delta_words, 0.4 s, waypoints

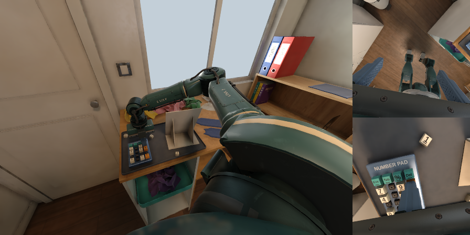R -158 445 396, 0 100 -1, 93 0 36, 0. L -375 165 21, 0 100 0, 67 0 74, 110. Base. Head -48 36. Camera 500, 0 59 81, 100 0 0

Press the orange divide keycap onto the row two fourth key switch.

R up 2 away 1 cw 1 L right 0
